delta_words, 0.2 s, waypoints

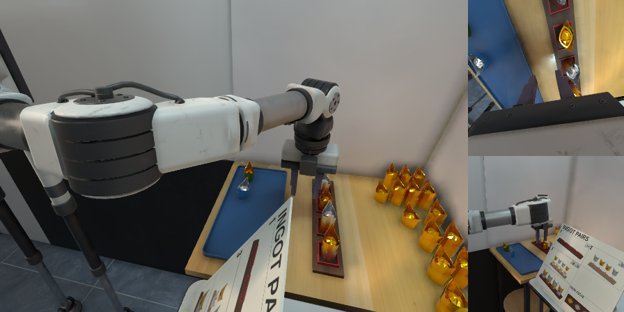R 155 388 468, 2 100 3, 96 -1 -29, 37. Base. Camera 1233, -1 53 85, 100 2 0

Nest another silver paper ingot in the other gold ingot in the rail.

R left 43 down 6 away 29 tipaway 2 cw 3 B500500500
